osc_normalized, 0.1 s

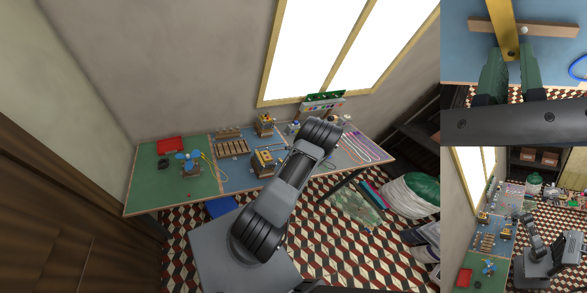R 267 -447 20, 0 0 -100, 5 -100 0, 16. Base. Camera 12 134 763, 61 -27 -75, -41 -91 0

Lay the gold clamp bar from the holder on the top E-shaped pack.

[0.000, -0.001, 0.056, 0.000, 0.000, 0.000, 0.78, 0.000, 0.000, 0.000]
